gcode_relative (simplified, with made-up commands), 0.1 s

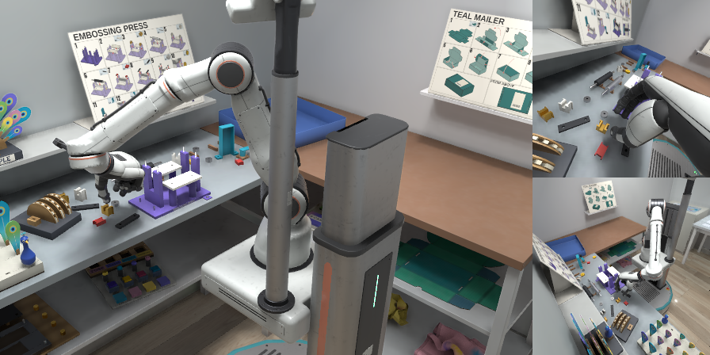R 542 197 82, 34 -5 -94, 18 -98 12, 30, tips 21 41 177, 34 92 178, 9 92 177, -14 57 94, -30 55 85. Base. Camera -752 971 889, 60 -66 -46, -73 -68 2

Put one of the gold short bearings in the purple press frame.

G91 G1 X1.0 Y2.5 Z-5.4 A0.0 B-0.3 C-1.7 S30.2
